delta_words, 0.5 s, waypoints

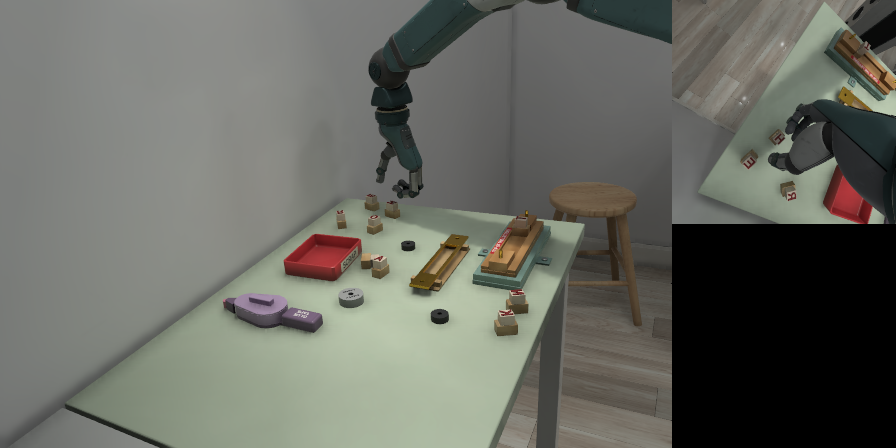R 66 402 1149, -47 80 38, 62 60 -50, 24, tips 15 31 124, 23 69 98, 5 72 104. Base. Camera 473, -4 39 92, 100 10 0

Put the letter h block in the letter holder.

R left 1 down 44 near 1 tipaway 0 close 1t500500500i500500500m500500500 B500500500
